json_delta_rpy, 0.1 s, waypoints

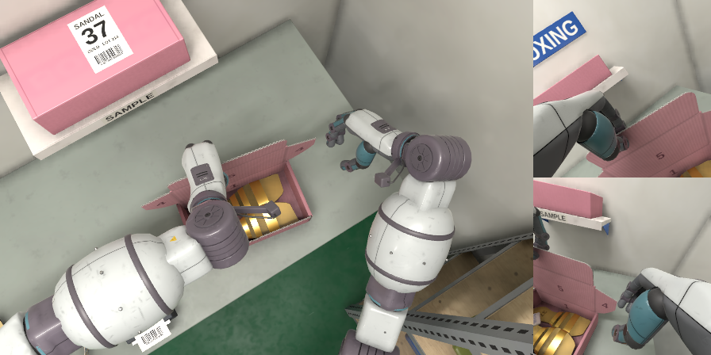R 574 -663 253, 4 34 -94, 99 -12 0, 36, tips 21 30 153, 30 86 155, 6 86 154. L 664 -394 297, 20 -3 -98, -97 11 -21, 0, tips 22 -49 152, 30 -65 154, 8 -66 155. Base. Camera 392 -375 1245, 21 -12 -97, -49 -87 0

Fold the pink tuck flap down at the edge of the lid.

{"right": {"position": {"x": -0.1, "y": 0.2, "z": -1.1}, "grip": 0.31, "thumb": {"thumb_x": 0.0, "thumb_y": -0.1, "thumb_z": 0.4}, "index": {"index_x": 0.0, "index_y": 0.6, "index_z": 0.1}, "middle": {"middle_x": 0.0, "middle_y": 0.1, "middle_z": 0.1}}, "left": {"position": {"x": -5.4, "y": 0.0, "z": -11.9}, "rotation": {"roll": -1.2, "pitch": -11.4, "yaw": 0.1}, "thumb": {"thumb_x": 4.3, "thumb_y": -33.4, "thumb_z": -16.0}, "index": {"index_x": -1.7, "index_y": 21.2, "index_z": -10.6}, "middle": {"middle_x": -0.4, "middle_y": 14.3, "middle_z": -7.9}}, "base": {"forward": 0.0, "left": -0.2, "turn_left": 0.0}}
